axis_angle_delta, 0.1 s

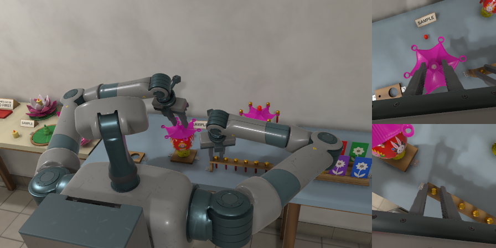R 566 -109 77, 39 13 -91, 32 -95 0, 30. L 626 49 181, 43 -7 -90, -16 -99 0, 39. Base. Camera -435 -322 928, 79 26 -56, 26 -96 -8

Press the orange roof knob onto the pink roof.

right position: 0.0 0.0 0.0; gripper: 2.9
left position: -0.6 0.2 1.4; rotation: -0.07 -0.10 -0.99 0.1
base: 0.0 0.0 0.0
